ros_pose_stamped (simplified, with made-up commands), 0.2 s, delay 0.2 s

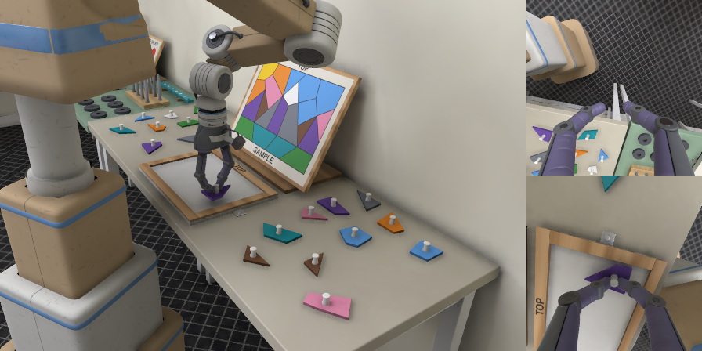R 197 -245 51, 0 0 -100, -96 29 0, 4, tips 0 -11 146, 0 9 146. L 270 411 171, 0 0 -100, 26 97 0, 25, tips 0 21 146, 0 -21 146. Base. Camera -551 -731 528, 80 39 -45, 45 -89 2
right_pose: {position: {x: 0.1967, y: -0.2446, z: 0.0515}, orientation: {x: 0.594, y: -0.804, z: 0.001, w: 0.001}}
right_gripper: {position: 0.0039}
right_thumb: {thumb_x: 0.0000, thumb_y: -0.0112, thumb_z: 0.1459}
right_index: {index_x: 0.0000, index_y: 0.0094, index_z: 0.1460}
left_pose: {position: {x: 0.2703, y: 0.4114, z: 0.1706}, orientation: {x: -0.132, y: -0.991, z: -0.001, w: 0.002}}
left_gripper: {position: 0.0249}
left_thumb: {thumb_x: 0.0000, thumb_y: 0.0209, thumb_z: 0.1464}
left_index: {index_x: 0.0000, index_y: -0.0207, index_z: 0.1464}
base: {forward: 0.0000, left: 0.0000, turn_left: 0.000}

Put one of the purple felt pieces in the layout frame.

right_pose: {position: {x: 0.1961, y: -0.2436, z: 0.0379}, orientation: {x: 0.596, y: -0.803, z: -0.002, w: -0.001}}
right_gripper: {position: 0.0000}
right_thumb: {thumb_x: 0.0000, thumb_y: -0.0061, thumb_z: 0.1438}
right_index: {index_x: 0.0000, index_y: 0.0033, index_z: 0.1440}
left_pose: {position: {x: 0.2700, y: 0.4106, z: 0.1711}, orientation: {x: -0.132, y: -0.991, z: -0.001, w: 0.002}}
left_index: {index_x: 0.0000, index_y: -0.0206, index_z: 0.1467}
base: {forward: -0.0001, left: -0.0001, turn_left: 0.000}
